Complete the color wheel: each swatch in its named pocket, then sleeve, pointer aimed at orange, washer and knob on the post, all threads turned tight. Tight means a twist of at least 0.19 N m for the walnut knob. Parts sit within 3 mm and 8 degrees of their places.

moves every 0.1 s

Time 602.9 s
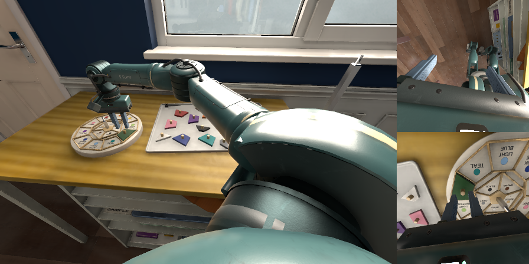C540 R424595371500600500400500492025e494537345 L403508205499600500561501579110e438480143 E448540

R499494500e499495499
hold
hold
hold
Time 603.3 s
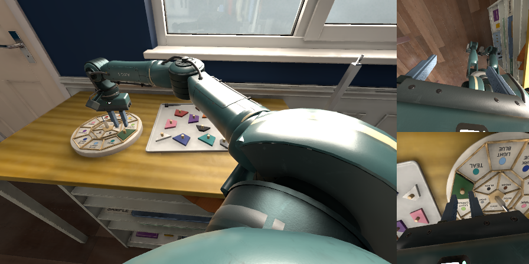C540 R424594371500600500400500492025e494535345 L403508205499600500561501579110e438480143 E448540

R504493501
R509486503500501500500
R525483509500504500500
R541487515499509500500
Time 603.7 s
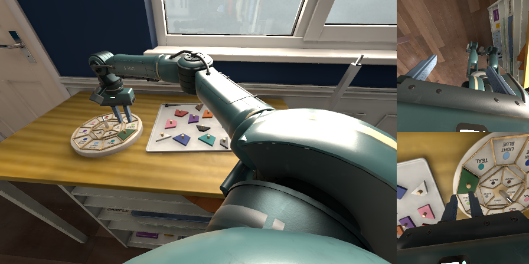C540 R431588374500600500400500495025e499533347 L403508205499600500561501579110e438480143 E448540

R553492521498520500500
R556495522496531501500
R556498521495538501500
R555499520495541502500
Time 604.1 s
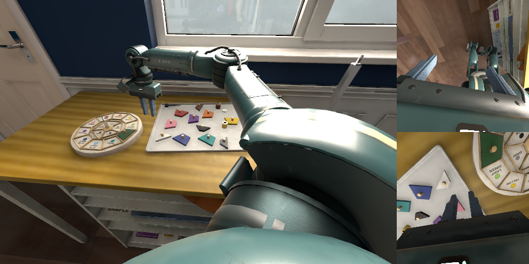C540 R454587383497600495408500540025e520532354 L403508205499600500561501579110e438480143 E448540

R555500520495542502500
R554500521496542503500
R555500521496542503500
R554500520497541504500
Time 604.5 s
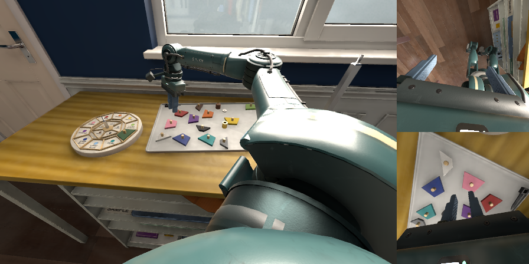C540 R476587391489599494447500585025e542534354 L403508205499600500561501579110e438480143 E448540

R555501521498542504500
R554501521498542504500
R554500521499542505500
R554500520500541505500
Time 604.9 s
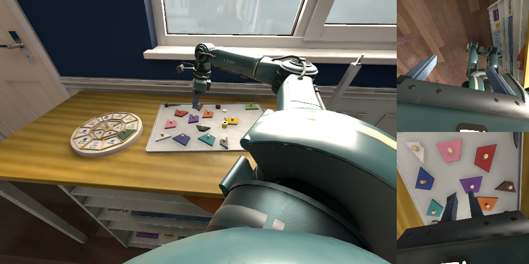C540 R499587400480598502505499600025e562537348 L403508205499600500561501579110e438480143 E448540

R554500520500541504500
R554500520501542504500
R555500521502542504500
R554500520503541504500
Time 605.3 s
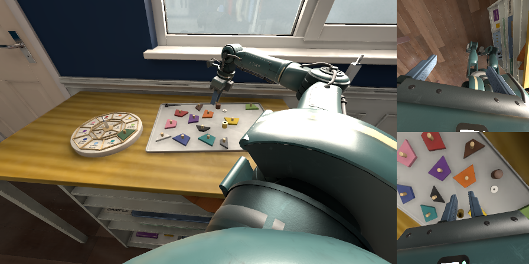C540 R522587408479597516561500580025e576539340 L403508205499600500561501579110e438480143 E448540

R554500520503541504500e522506482
R554500521503542503500e517508485 Le500500501
R554501521504542502500
R554501521505541501500
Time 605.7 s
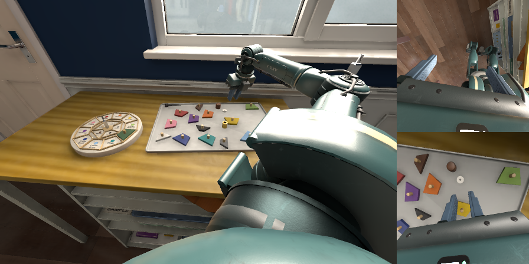C540 R544587417490594531595500531025e584542334 L403507205499600500561501579110e438479143 E448540

R557502521504540501500
R556502521504535501500
R553506520503524500500
R545510517502512499500
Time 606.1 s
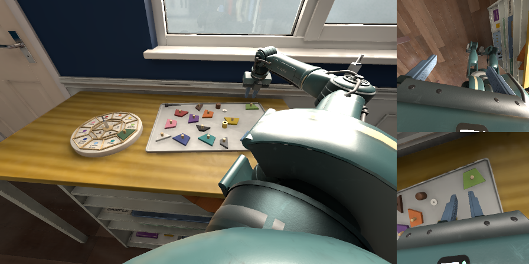C540 R567588425504593537599501489025e586542333 L403507205499600500561501579110e438479143 E448540

R529513512
R513514506
R504509501500500500500
hold
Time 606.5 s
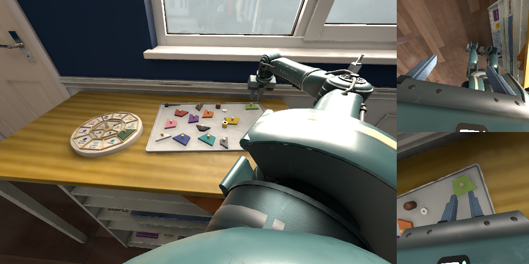C540 R573593427504593537599500487025e585541333 L403507205499600500561501579110e438479143 E448540

R500500500
hold
R499501501
R500507507
R501514513
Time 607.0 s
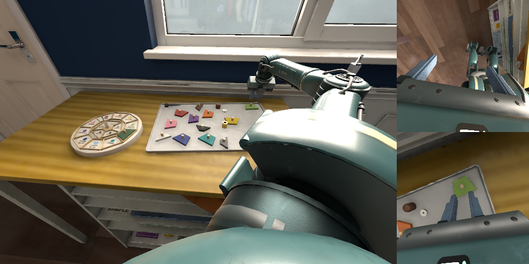C540 R573594429504593537599500487025e584541334 L403507205499600500561501579110e438479143 E448540

R501522517
R501526516
R501522510
R501514504
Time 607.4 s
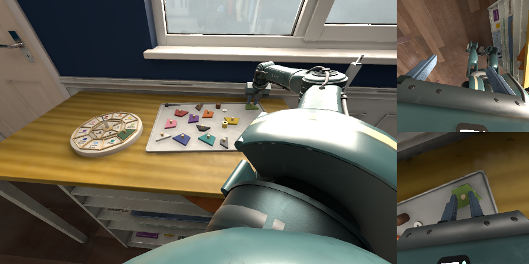C540 R573604435505593537599500487025e577541340 L403507205499600500561501579110e438479143 E448540

R501507500
hold
hold
hold
R500500500500500499475
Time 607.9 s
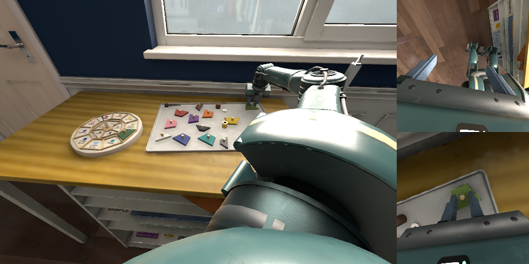C540 R573605434505593537599500487025e577541340 L403507205499600500561501579110e438479143 E448540

hold
R499500500
hold
hold
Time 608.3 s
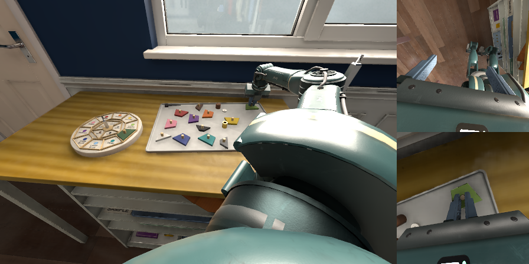C540 R573605434505593537599499487010e576541340 L403507205499600500561501579110e438479143 E448540

hold
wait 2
R500490499
R499479496
R494468487499498501500
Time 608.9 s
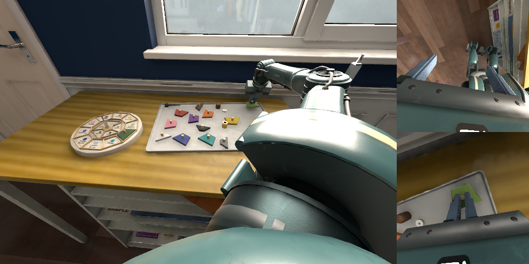C540 R573600433505593537599499488010e578540339 L403507205499600500561501579110e438479143 E448540

R485463478499496500500e521504481
R467469474500490500500e518507482
R449481475500484500500
R438492478500479500500
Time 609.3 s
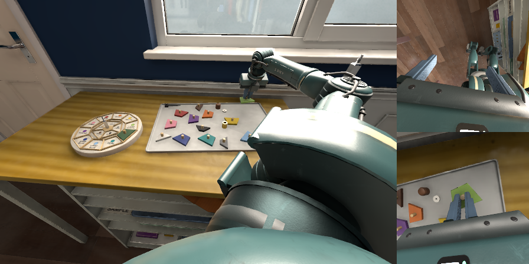C540 R560589425500593538600500501010e585542333 L403508205499600500561501579110e438479143 E448540

R435498479499476500500
R433500480499475500500
R435500482500476501500
R434500482500476501500
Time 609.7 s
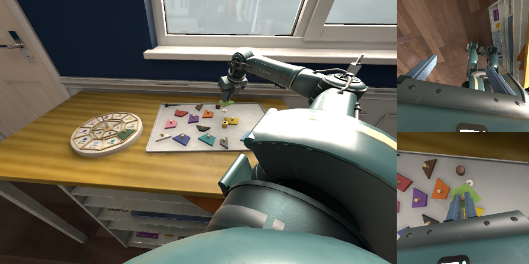C540 R530588415486593535593499538010e583541335 L403508205499600500561501579110e438480143 E448540

R435500482500476500500
R433500481500475500500
R434500482500475500500
R435500482500476501500
